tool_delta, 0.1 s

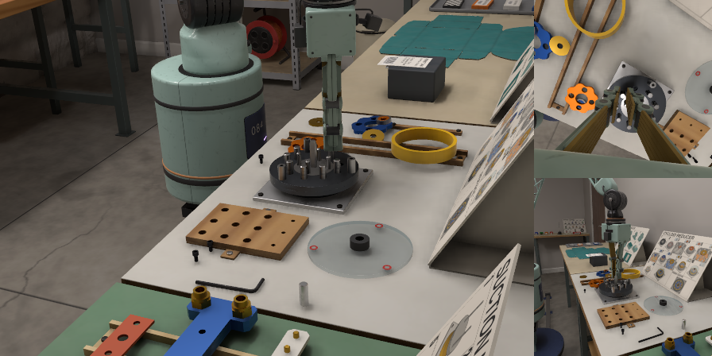R 88 509 1216, 0 100 0, -6 0 -100, 16. Base. Camera 1413, -3 43 90, 100 6 0

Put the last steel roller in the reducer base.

R497523474500500495510 B500500500
